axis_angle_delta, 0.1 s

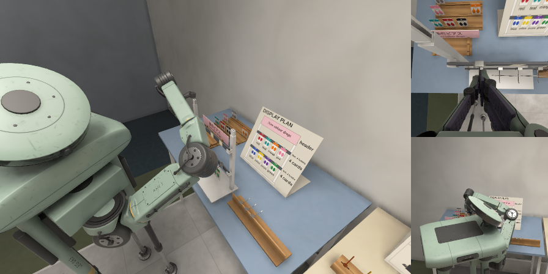R 205 503 268, 15 33 -93, 86 -50 -4, 1. Base. Camera 681 -103 747, -44 67 -60, 86 51 -7

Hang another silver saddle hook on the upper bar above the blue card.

position: -0.1 -0.1 0.0; gripper: 1.1
base: 0.0 0.0 0.0
